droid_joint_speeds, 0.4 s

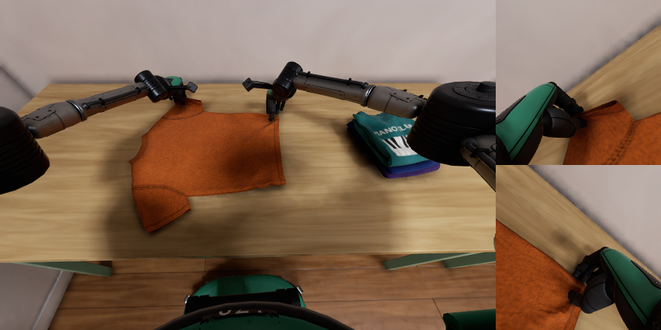R joints 89 26 -96 65 56 -53 57, 693 -132 15, -1 0 -100, 100 -6 -1, 23, tips 15 29 124, 21 66 125, 4 66 125, -13 66 122, -28 69 109. L joints 87 26 -97 50 46 -27 54, 779 199 30, 31 -1 -95, -95 2 -31, 0, tips 15 -41 125, 22 -52 126, 5 -50 125, -13 -47 121, -27 -49 109. Torso joints 221. Base. Camera 144 -5 461, 59 -5 -81, -7 -100 1

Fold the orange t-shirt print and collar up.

[0.00, 0.05, 0.00, 0.10, -0.03, -0.02, 0.05, 0.86, -0.001, 0.009, 0.001, 0.000, -0.015, 0.000, 0.000, -0.012, 0.002, 0.000, -0.018, 0.000, 0.000, -0.016, 0.000, 0.00, 0.00, 0.00, 0.00, 0.00, 0.00, 0.00, 0.99, 0.000, 0.000, 0.000, 0.000, 0.000, 0.000, 0.000, 0.000, 0.000, 0.000, 0.000, 0.000, 0.000, 0.000, 0.000, 0.000, 0.000, 0.000, 0.000]
